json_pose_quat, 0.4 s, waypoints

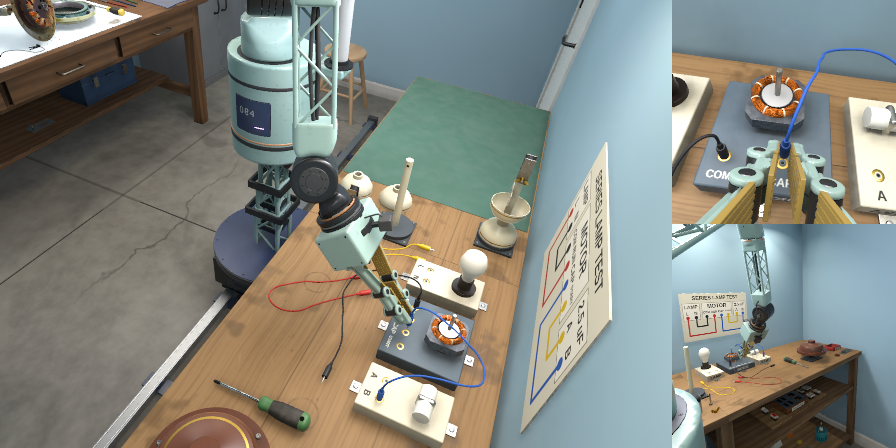R 638 658 93, 0 64 -77, 100 0 0, 11. Base. Camera 1270 711 840, -71 -25 -66, -40 91 10
{"arm": {"position": [0.638, 0.658, 0.093], "rotation": [0.241, -0.667, -0.663, -0.240], "gripper": 0.011}, "base": [0.000, 0.000, 0.000]}

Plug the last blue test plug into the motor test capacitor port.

{"arm": {"position": [0.639, 0.659, 0.086], "rotation": [0.242, -0.670, -0.663, -0.231], "gripper": 0.000}}
